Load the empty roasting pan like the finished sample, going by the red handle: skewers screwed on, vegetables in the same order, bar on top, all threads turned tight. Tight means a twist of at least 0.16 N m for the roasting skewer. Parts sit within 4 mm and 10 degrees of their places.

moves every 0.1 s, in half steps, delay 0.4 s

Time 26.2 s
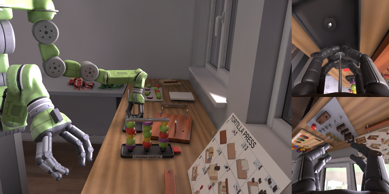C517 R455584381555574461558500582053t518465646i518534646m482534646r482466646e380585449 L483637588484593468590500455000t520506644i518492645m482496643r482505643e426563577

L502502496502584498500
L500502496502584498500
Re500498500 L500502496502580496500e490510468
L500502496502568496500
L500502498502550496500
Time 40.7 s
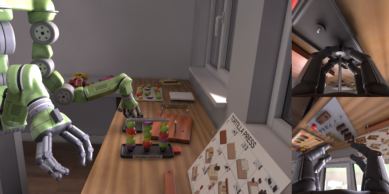C517 R455584381555574461558500582053t518465646i518534646m482534646r482466646e379584450 L483637588521594527421500561000t520507645i518491646m482495644r482505644e395593558

L498502504498582502500
L498502506498584502500
L498502506498582502500
L500502506500582502500
L500502504500582502500
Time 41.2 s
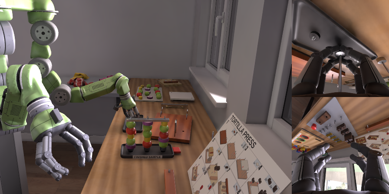C517 R455584381555574462558500582053t518465646i518534646m482534646r482466646e379584450 L483637588532594515457500590000t520506645i518492646m482496644r482505644e390593559

L502502504500582504500
L502502504502584504500
L502502504502584502500
L504502504502582502500
L504502504502582502500
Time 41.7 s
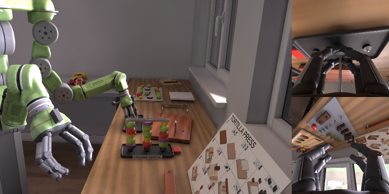C517 R455584381555574462558500582053t518465646i518534646m482534646r482466646e379584450 L483637588534593488532500595000t520506645i518492646m482496644r482505644e394591563

L504502502502584502500
L504502502504584502500
L504502500504582502500
L504502500504582502500
L504502500504584502500
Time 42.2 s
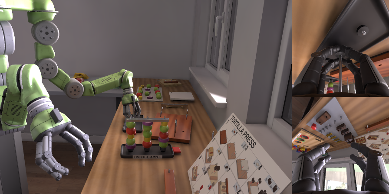C517 R455584381555574462558500582053t518465646i518534646m482534646r482466646e379584450 L483637588517593468589499545000t520505644i518492646m482496644r482505644e407585572

L504502498506584500500
L504502498506582500500
L504502498504584500500
L504502496504584498500
L502502496504582498500
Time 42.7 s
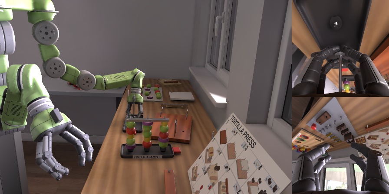C517 R455584381555574461558500582053t518465646i518534646m482534646r482466646e379584450 L483637588490593465595499470000t520505644i518492646m482496644r482505644e422574576

L502502496504582498500
L502502496504584496500
L500502496504584496500
L500502496504580496500
L500502496502568496500
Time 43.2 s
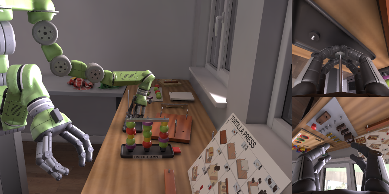C517 R456584381555574461558500582053t518465646i518534646m482534646r482466646e379584450 L484637588468593484540498409000t520505644i518492646m482496644r482505644e432565574

L500502496502552496500
L500502498502528496500
hold
hold
L500500500t498475483m500537473r500463473
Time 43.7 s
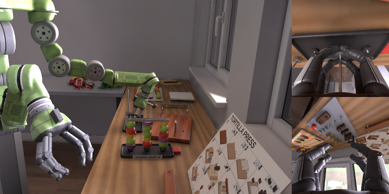C517 R455584381555574461558500582053t518465646i518534646m482534646r482466646e379584450 L484637588465593506479499402000t520505645i518492646m482496644r482505644e432562567

Lt498484489i500529480m500526483r500473483
Lt499502498i500507494m500503497r500497497
Lt499515502i500489501m500485503r500515503
Lt499517502i500485501m500483503r500518503
L498498498t498517503i500484502m500483504r500520504
L498498500500492498500t499507501i500492501m500491502
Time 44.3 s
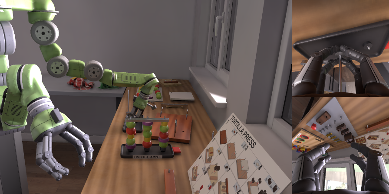C517 R456584381555574461558500582053t518465646i518534646m482534646r482466646e379584450 L484637588465593509472499404000t520506644i518492646m482496643r482505644e431562567

L500496500500482498500t499500500i500498500m500497500r500503500
L502496502500466498500i500501500r500498500
L502498504502448500500t500498500
L500498506500426500500
L498498508500408500500r500499500
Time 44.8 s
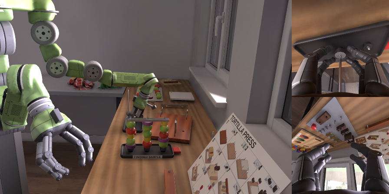C517 R456584381555574461558500582053t518465646i518534646m482534646r482466646e379584450 L484637588467594508475499403032t518525647i518477647m482478647r482525647e431563567

L496498508500400500500m500500501
L494500506500398500500
L492500506500396500500
L490498504500396500500
L490498502500398500500
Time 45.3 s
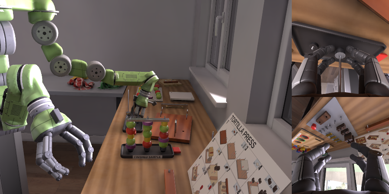C517 R456584381555574462558500582053t518465646i518534646m482534646r482466646e379584450 L485637589468594487539500408029t518522647i518478647m482478646r482522647e431565574

L490500500500398500500
L490500500500398500500
L490500500500398500500
L490498496498398500500
L492498494498396500500
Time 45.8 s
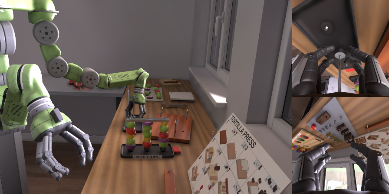C517 R455584381555574461558500582053t518465646i518534646m482534646r482466646e379584450 L484637589493594467598500479029t518522647i518478647m482478647r482522647e417578575

L492498494500396500500
L494498494500396500500
L496500492498396500500
L498500492498398500500
L498500492500398500500
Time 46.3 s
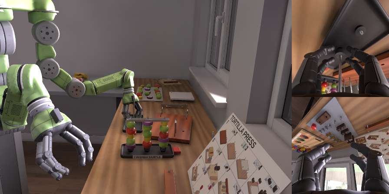C517 R455584381555574461558500582053t518465646i518534646m482534646r482466646e379584450 L482637589526594477566500575029t518522647i518478647m482478647r482522647e399590567

L500498492500396500500
L502500494500396500500
L504498496498400498500
L504500498498416498500
L504498500500436500500
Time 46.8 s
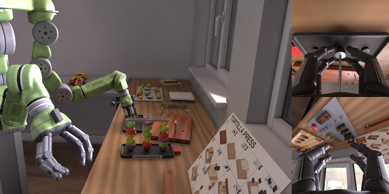C517 R456584381555574461558500582053t518465646i518534646m482534646r482466646e379584450 L482637588534594505486500599029t518522647i518478647m482478647r482522647e390594559

L502498500500464500500
hold
hold
hold
L496502500500500502500t500495500i500505500m500506500r500495500
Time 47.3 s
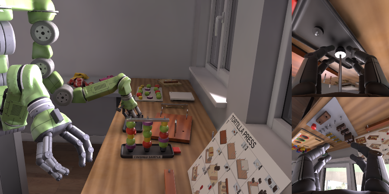C517 R456584381555574461558500582053t518465646i518534646m482534646r482466646e379584450 L483637588522594527422500562029t518522647i518478647m482478647r482522647e395593558

L496504500
Lt500495500i500505500m500506500r500495500
Lt500495500i500505500m500506500r500495500
Lt500495500i500505500m500506500r500495500
Lt500495500i500505500m500506500r500495500
